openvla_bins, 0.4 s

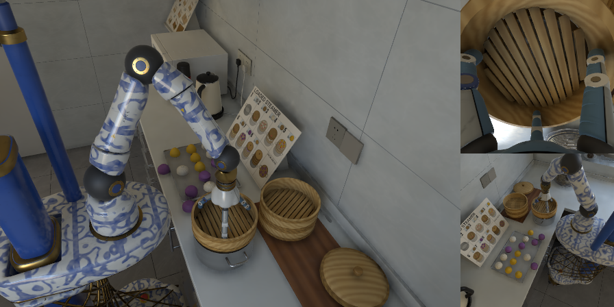R -18 210 1058, -3 78 62, 87 33 -37, 142, tips 0 -94 139, 80 45 143, -78 44 144. Base. Camera 968, 3 -78 -62

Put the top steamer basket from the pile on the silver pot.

129 131 130 125 128 128 255 128 129 128 127 128 128 128 128 128 128 128 128
